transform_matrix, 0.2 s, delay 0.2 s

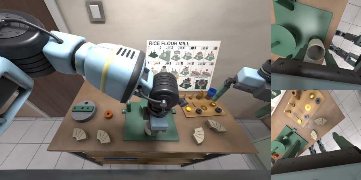R 369 -341 202, 0 0 -100, -53 -85 0, 110. L 348 -71 88, -1 0 -100, -100 1 1, 55. Base. Head 0 47. Camera 183 0 475, 68 0 -73, 0 -100 0
right matrix: 0.850 -0.526 -0.003 0.369 -0.526 -0.850 0.004 -0.341 -0.004 -0.001 -1.000 0.202; gripper: 0.110
left matrix: -0.005 -1.000 -0.008 0.348 -1.000 0.005 0.001 -0.071 -0.001 0.008 -1.000 0.088; gripper: 0.055
base: 0.000 0.000 0.000
head: 0.000 0.819

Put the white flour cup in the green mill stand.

right matrix: 0.850 -0.526 -0.003 0.369 -0.526 -0.850 0.004 -0.341 -0.005 -0.001 -1.000 0.201
left matrix: -0.006 -1.000 0.001 0.348 -1.000 0.006 -0.008 -0.071 0.008 -0.002 -1.000 0.060; gripper: 0.052
head: -0.001 0.816
